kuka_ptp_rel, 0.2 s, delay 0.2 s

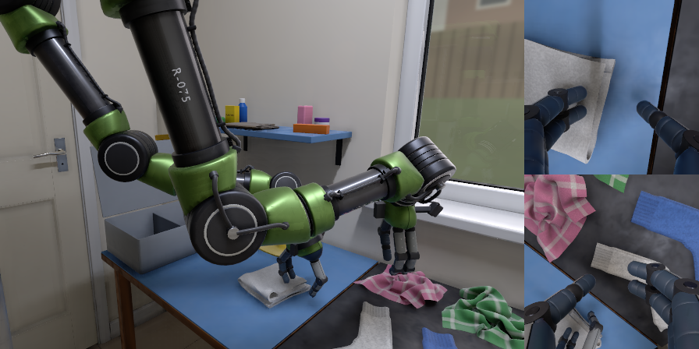R joints 30 9 97 41 -89 109, 526 -390 147, 9 1 -100, -70 -71 -7, 35, tips 0 -26 146, 12 26 147, -12 25 147. L joints -46 25 59 23 -59 121, 474 -199 43, 13 13 -98, -7 -99 -14, 54, tips 0 36 145, 12 -35 146, -12 -35 147. Torso joints 713. Base. Camera -126 -588 467, 74 64 -22, 65 -76 1

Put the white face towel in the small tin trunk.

R: PTP_REL {A1 0.03, A2 0.03, A3 -0.07, A4 0.02, A5 0.00, A6 -0.03}
R: GRIP(34.8)
L: PTP_REL {A1 4.71, A2 -3.13, A3 5.41, A4 4.52, A5 -5.57, A6 -4.36}
L: GRIP(45.0)
L: SET_thumb({thumb_x 0.0, thumb_y -1.4, thumb_z 0.0})
L: SET_index({index_x 0.0, index_y 1.1, index_z -0.5})
L: SET_middle({middle_x 0.0, middle_y 1.0, middle_z 0.0})
